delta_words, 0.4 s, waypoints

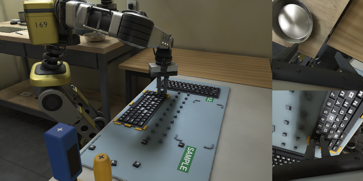R 110 411 870, 1 100 1, -99 1 -16, 16. L -174 216 1403, 0 100 0, 98 0 -19, 110. Base. Camera 452, 0 43 90, 100 0 0

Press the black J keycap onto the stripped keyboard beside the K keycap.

R left 66 down 1 near 84 cw 27 close 1 L tipaway 0 B500500500
